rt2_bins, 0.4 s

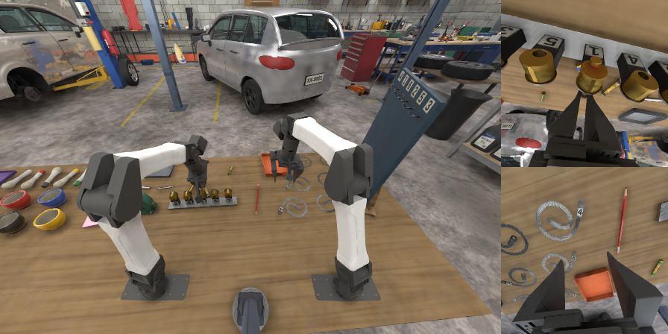R 404 -141 131, 5 4 -100, -1 100 4, 75. L 419 217 68, 39 2 -92, -8 100 -1, 12. Camera -77 0 651, 73 0 -68, 0 -100 0

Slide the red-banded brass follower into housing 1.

0 128 128 128 128 128 128 0 116 127 128 128 128 127 250
